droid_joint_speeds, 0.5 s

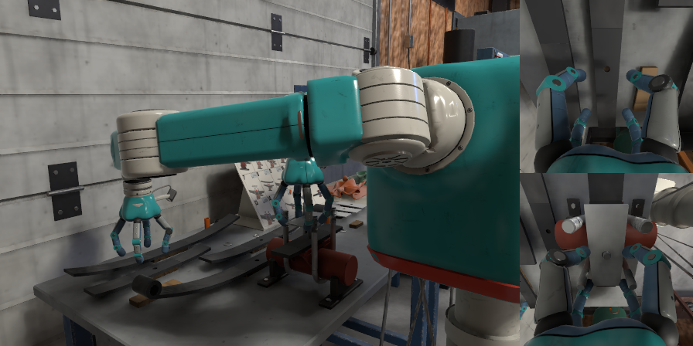R joints 104 5 -81 87 -81 80 138, 308 122 149, -1 0 -100, -80 60 1, 62, tips 0 -38 123, 37 0 123, 0 37 123, -38 0 123. L joints 74 49 -73 60 -91 81 -101, 587 333 71, 0 -1 -100, -60 -80 1, 76, tips 0 44 123, 45 0 123, 0 -45 123, -45 0 123. Torso joints 430. Base. Camera -201 705 381, 72 -67 -17, -68 -73 -3

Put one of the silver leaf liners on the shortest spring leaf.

[-0.08, -0.04, -0.09, 0.00, -0.08, -0.08, 0.01, 0.63, 0.000, 0.000, 0.000, 0.000, 0.000, 0.000, 0.000, 0.000, 0.000, 0.000, 0.000, 0.000, 0.00, 0.00, 0.00, 0.00, 0.00, 0.00, 0.00, 0.39, 0.000, 0.000, 0.000, 0.000, 0.000, 0.000, 0.000, 0.000, 0.000, 0.000, 0.000, 0.000, 0.000, 0.000, 0.000, 0.000]
